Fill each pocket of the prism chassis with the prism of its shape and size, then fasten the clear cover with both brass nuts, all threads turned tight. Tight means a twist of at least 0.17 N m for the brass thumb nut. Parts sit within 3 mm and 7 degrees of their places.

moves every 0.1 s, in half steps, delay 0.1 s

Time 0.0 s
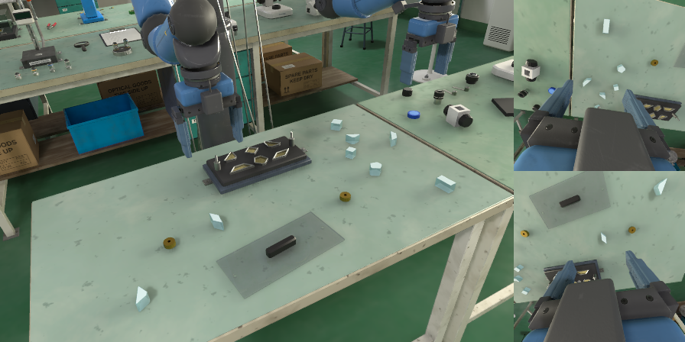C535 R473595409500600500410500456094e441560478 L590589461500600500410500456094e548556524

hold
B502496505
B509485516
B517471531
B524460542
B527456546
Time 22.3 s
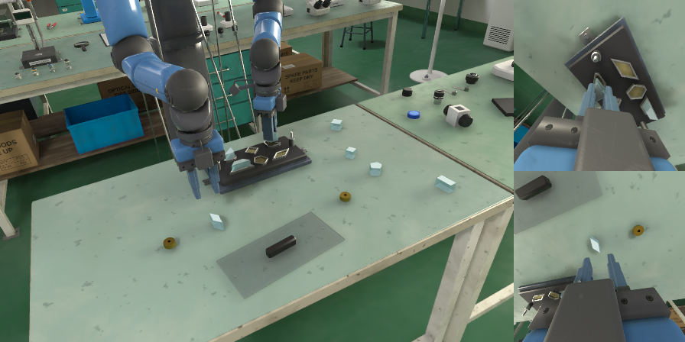C535 R465626411500600500408500460031e421570478 L500635483500600500467500406018e505569562

L500500500
L500502500
L500506500
L500510500
L500512500
L500514500
L500514500
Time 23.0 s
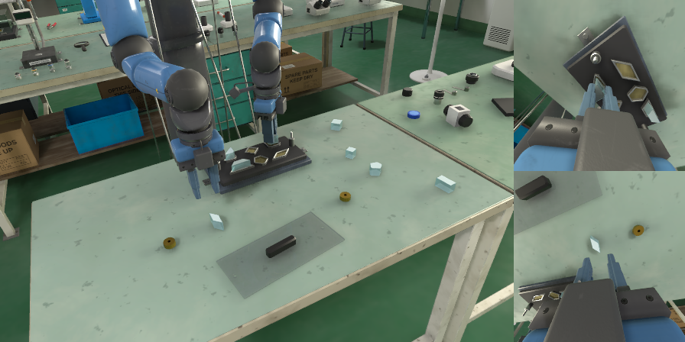C535 R465626411500600500408500460031e421570478 L500638483500600500467500406018e505569562

L500510500
L500504500
L500502500
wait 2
L500502500500500500513
hold
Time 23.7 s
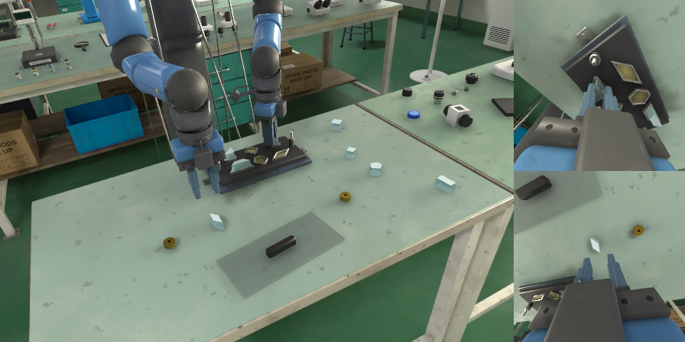C535 R465626411500600500408500460031e421570478 L500639483500600500467500406018e504569562

hold
hold
hold
hold
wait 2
L500484500
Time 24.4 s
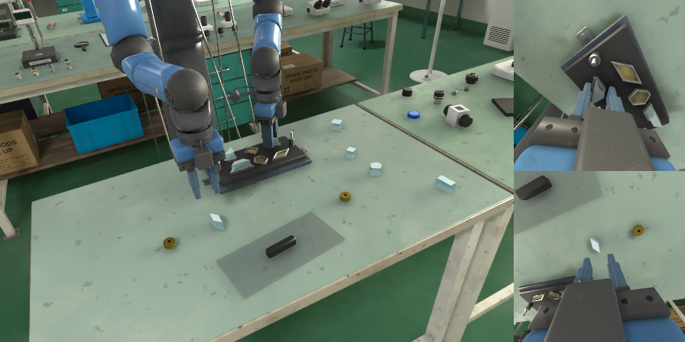C535 R465626411500600500408500460031e421570478 L500640483500600500467500406031e505569562

L502466501
L519448497500504500500
L542442495500508500513
L568462489500512500500
L590488485500516500500
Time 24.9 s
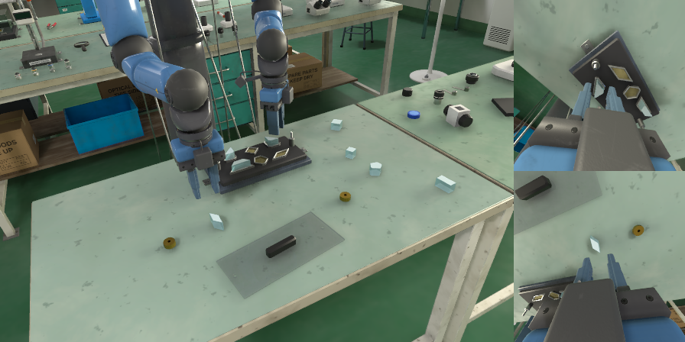C535 R465626411500600500408500460031e421570478 L507629482500600500463500407031e504569562

L601500486500516500500
L601502484501516498500
L601502484501516498500
L601500484501516498500
L601506486501516498500
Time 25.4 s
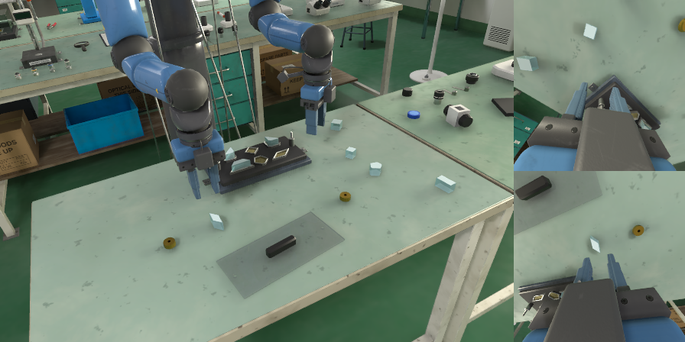C535 R465626411500600500408500460031e421570478 L537628477499600500448499414044e503570550

L596514486501516498500
L577530489501514498500
L554542491501512498500
L528538495500508500500
L510526498498504499500
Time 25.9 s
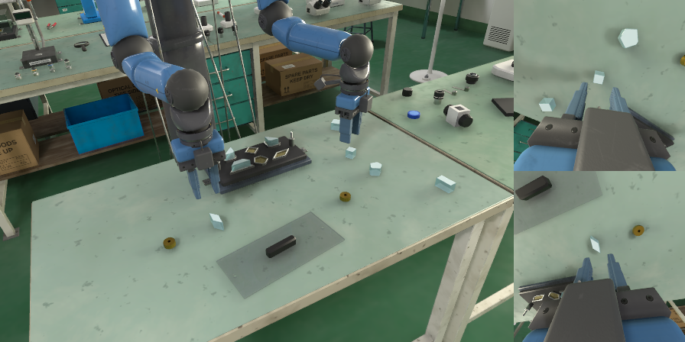C535 R465626411500600500408500460031e421570478 L555636474499600500438500421044e510569540

L502514501499502497500
hold
hold
hold
L501514498
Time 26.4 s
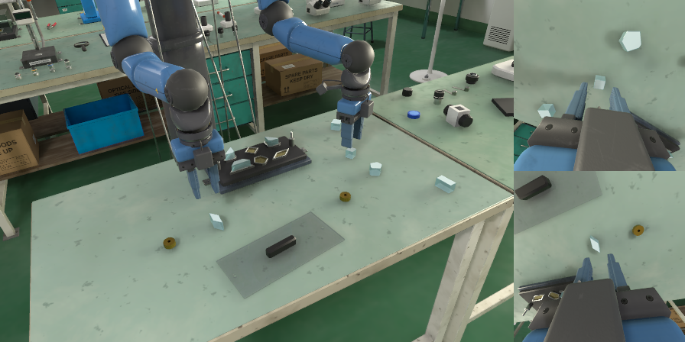C535 R465626411500600500408500460031e421570478 L555638474500600500438500422044e510569540

L501528498
L501532498
L500530500
L500524500
L500514500500500500460
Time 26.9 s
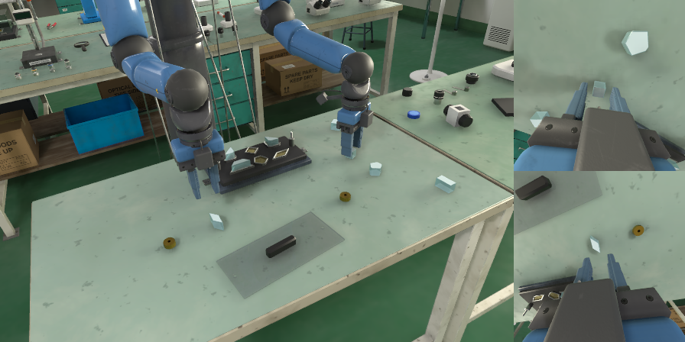C535 R465626411500600500408500460031e421570478 L555646474500600500438500422044e511569538

L499508502500500500460
L499504502500500500460
hold
hold
hold
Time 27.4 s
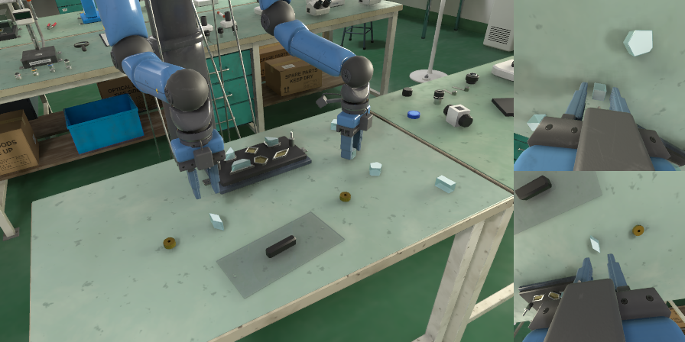C535 R465626411500600500408500460031e421570478 L555647474500600500438500422042e511569538

L500498500500500500465
hold
L500500500
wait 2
R502512501500500500509 L500480500
R506528501 L496458500500498500500
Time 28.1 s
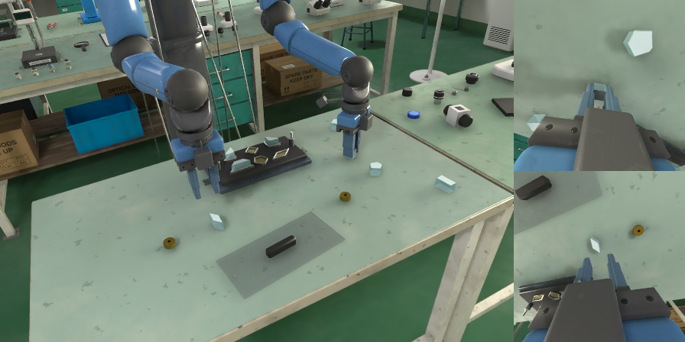C535 R465627411500600500408500460031e421570478 L555645474500600500438500422021e511569538

R509544500 L482434501500494500500
R509550500 L465418500500490500500
R506540501 L438426501500488500500
R504526500 L413446503501486503500
L397470504501486503500
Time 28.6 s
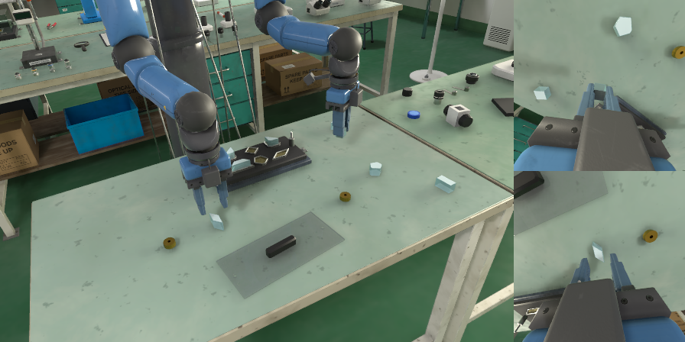C535 R467638411500600500408500460040e422570477 L542627474500600500445500416021e505570545

R500502500 L391486504500488500500
L389496503500488500500
L389500503499486502500
L389500503499486502500
L389502503499486502500
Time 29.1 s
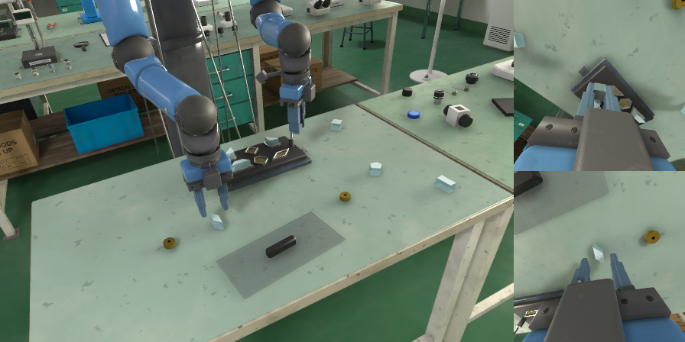C535 R467638411500600500408500460040e422570477 L512625475501600500456500410021e503570555

L390502501499486502500
L394508503501488503500
L413528503501490503500
L440544502499490502500
L469542501
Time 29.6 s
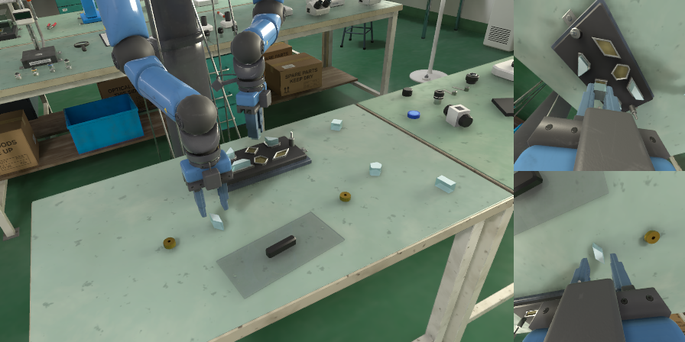C535 R467638411500600500408500460040e422570477 L488631476501600500466500406021e505570554

L489532500
L498516499
L500504500500498500500
L500500500
hold
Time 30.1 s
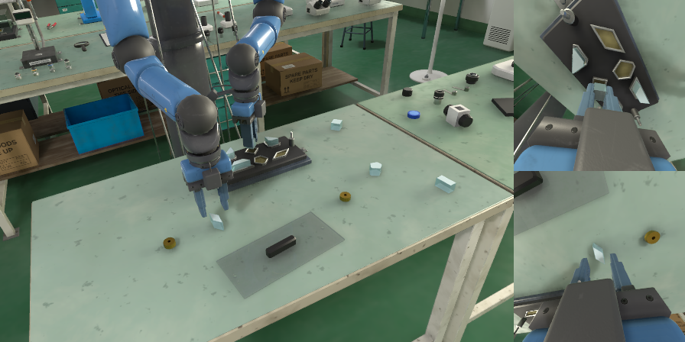C535 R467638411500600500408500460040e422570477 L487635476500600500468500405021e505570554

R500502500 L500500500
R500514500 L500506500
R500526500 L500512500
R500532500 L500514500
R500530500 L500514500
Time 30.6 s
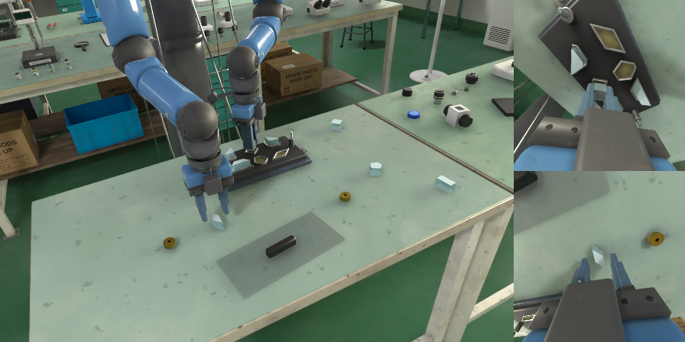C535 R467643411500600500408500460040e423570476 L487637476500600500468500405021e505570554

R500524500 L500512500
R500516500500500500460 L500510500
R500508500
hold
hold
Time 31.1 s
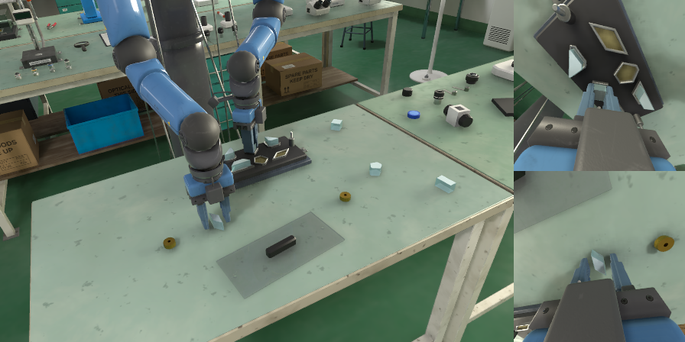C535 R467647411500600500408500460040e423569475 L487639476500600500468500405021e505570553

hold
hold
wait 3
L500502500500500500513
hold
hold
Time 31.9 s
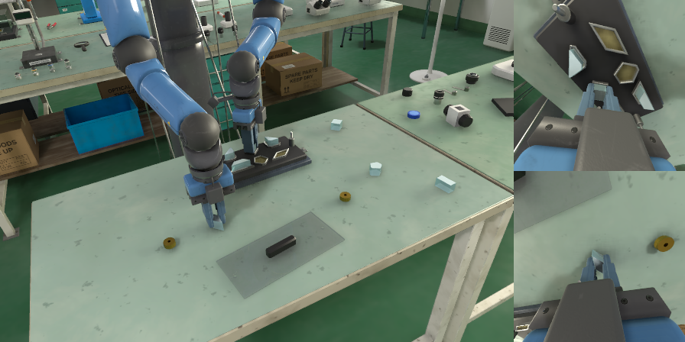C535 R467647411500600500408500460017e423569475 L487640476500600500468500405023e505570553

hold
hold
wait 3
R500484500500498500500 L500482500
R502466501500494500500 L503462499500502500500
R504450506500480500500 L522448495500508500500
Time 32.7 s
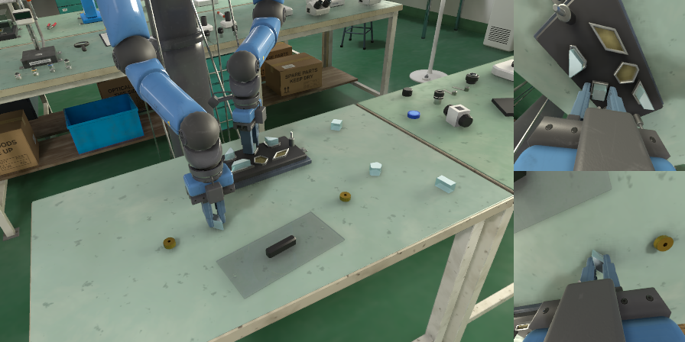C535 R467644411500600500409500459017e423570476 L487637476500600500467500405034e505570554

R507440514500468500500 L547444488500512500520
R515440524500464500500 L573464480502516501500
R524446535500462500500 L593488474500520500500
R530458542500462500500 L603500472500522500500
R535470549502462501500 L603502470501522498500
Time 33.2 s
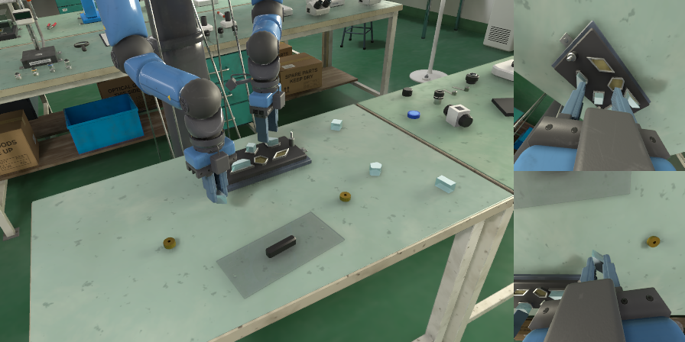C535 R471629417500600499426500433017e420570480 L505628471499600500454500411054e504570550

R537482554502462501500 L603500470501522498500
R538488557500462500500 L603500470499520497500
R537494558501462498500 L603500470499520497500
R538498557501462498500 L603500470500522500500
R538500557500462500500 L603500470500522500500
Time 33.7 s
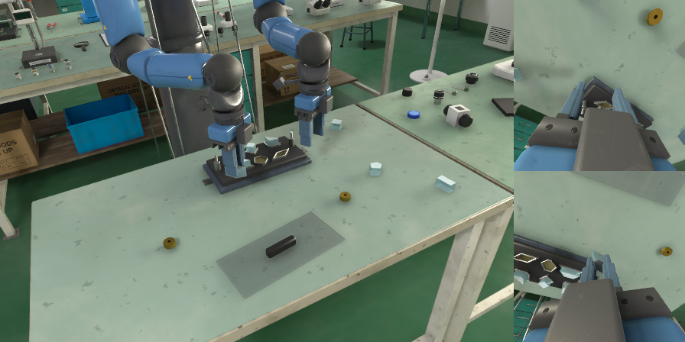C535 R481625431500600500451500413017e419570482 L530628464500600500439500421054e506570540

R538500557502462501500 L603502470499520497500
R540500557503462499500 L603506472499520497500
R540500557501462498500 L598512472501522498500
R537500558500462500500 L580526477501520498500
R538498557500462500500 L558540484500514500500
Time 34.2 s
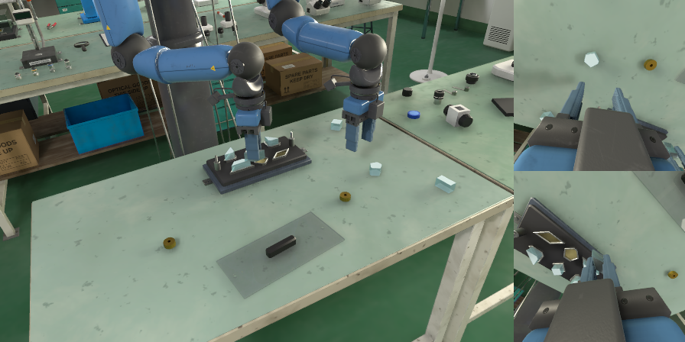C535 R493626448500600500490500401017e420570482 L561630455500600500423500437054e520564522

R540498557501462498500 L532538492498510499500
R538500557503462499500 L511528496499508497500
R536506558502462501500 L501516498
R535512555500462500500
R527524543500464500500
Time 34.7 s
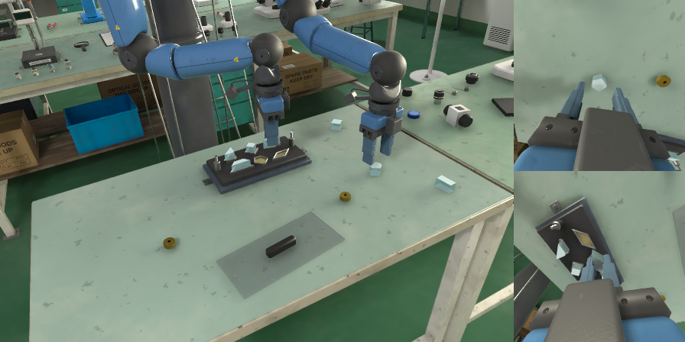C535 R503627464500600500526500404017e426570481 L567638453500600500418500443054e524563518

R519534526501470498500
R510536513501484498500
R503528503500494500500
R500514500
R498504499
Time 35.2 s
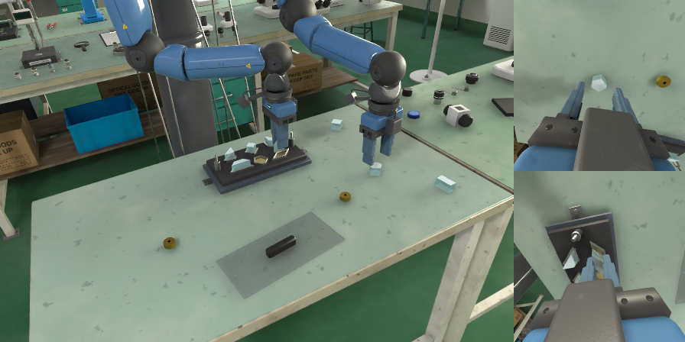C535 R507635469500600500544500410017e428569481 L567638453500600500418500442054e524563518

hold
hold
R500504500 L500512500
R500512500 L500526500
R502514501 L499532502
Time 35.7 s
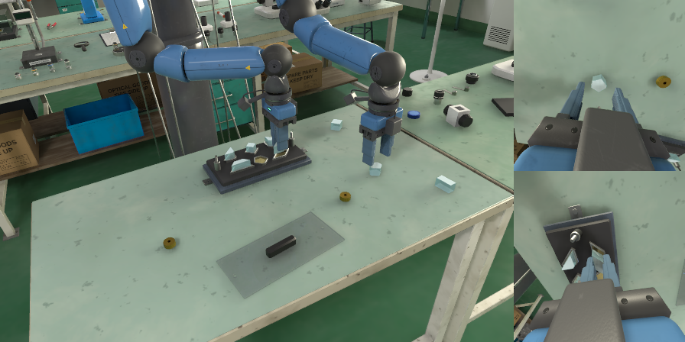C535 R507636469500600500544500410017e428569481 L567640453500600500418500442054e524562518

R502512501 L500532500
R500512500 L500524500
R500510500 L500514500
R500504500 L499506502
hold
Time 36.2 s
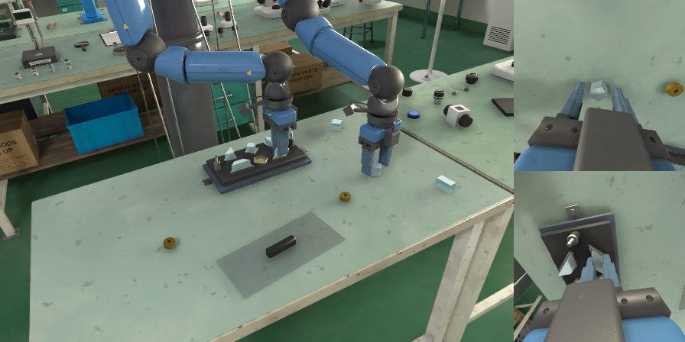C535 R507639469500600500544500410017e429569481 L567647453500600500418500442054e525561516

hold
L500500500500500500460
L500500500500500500460
R500500500 L501500498500500500460
L501500498500500500460
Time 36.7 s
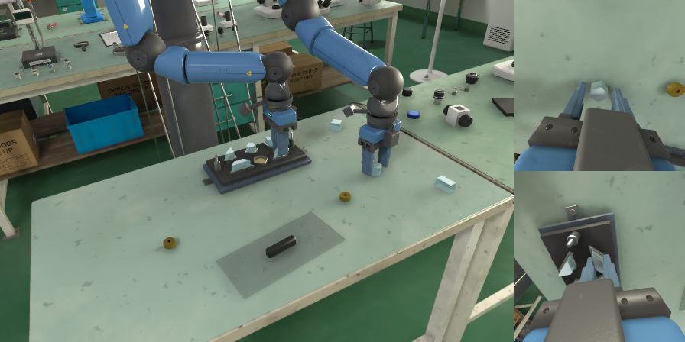C535 R507639469500600500544500410017e429569481 L567647453500600500418500442035e525561516

L500500500500500500465
hold
hold
hold
R500500500500500500513
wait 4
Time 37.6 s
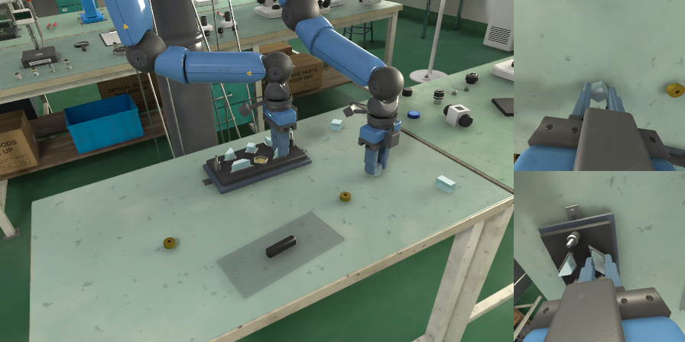C535 R507639469500600500544500410028e429569481 L567647453500600500418500442031e525561516

hold
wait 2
R500482500
R499464497
R498450479
R496446455500498500508 L500498500
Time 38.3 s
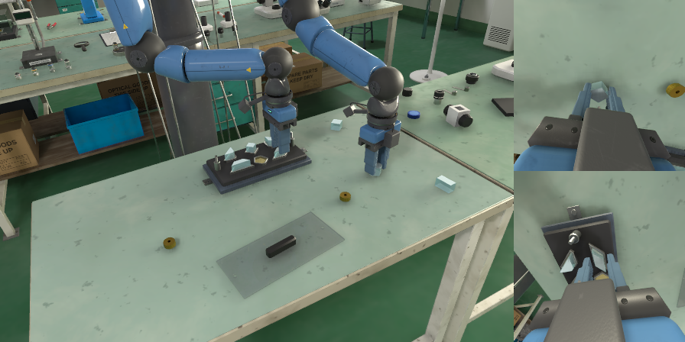C535 R507634468500600500544500410030e428569481 L567647453500600500418500442031e525561516

R496464426500496500500 L500484500500498500500
R496488406500496500500 L498464499500492500500
R496498397500496500500 L491444500500482500500
R494500396500494500500 L481434503500470500500
R495500395 L464434506500464500500
